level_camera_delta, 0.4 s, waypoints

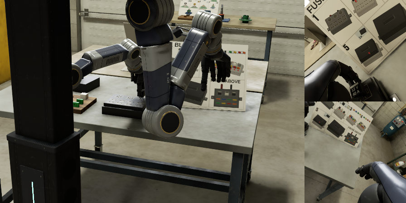R 198 417 1352, 0 100 0, 44 0 90, 96, tips 15 -12 123, 21 106 124, 4 106 125, -13 107 122, -28 104 102. L -29 594 1771, 0 100 2, -28 2 -96, 23, tips 15 -28 124, 24 -66 125, 6 -66 125, -10 -43 56, -22 -41 51. Base. Camera 680, 1 34 94, 100 -3 0

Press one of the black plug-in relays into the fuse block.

R500500500500500500500 L501507501499499499485t501482495i499509497m499508497r500500500l501501501
